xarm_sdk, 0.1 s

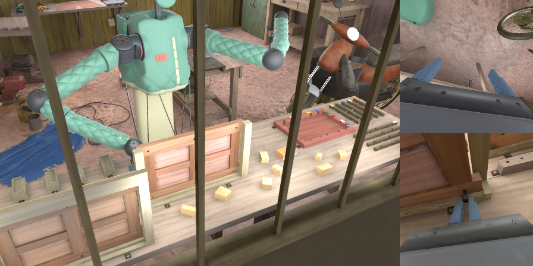R 816 -438 35, 86 -7 -51, -8 -100 0, 12. L 247 766 283, 0 0 -100, 0 100 0, 110. Base. Camera 1906 -812 1038, -73 43 -54, 51 86 0
right.set_servo_cartesian([815.7, -437.5, 35.3, 179.9, -59.3, -4.8])
right.set_gripper_position(93)
left.set_servo_cartesian([246.9, 766.3, 283.3, -180.0, -0.1, -180.0])
left.set_gripper_position(850)
base.move(0.0, 0.0, 0.0)

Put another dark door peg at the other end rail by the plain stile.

right.set_servo_cartesian([820.3, -437.8, 35.2, 179.9, -59.4, -4.8])
right.set_gripper_position(0)
left.set_servo_cartesian([246.8, 766.2, 283.4, -180.0, -0.1, -180.0])
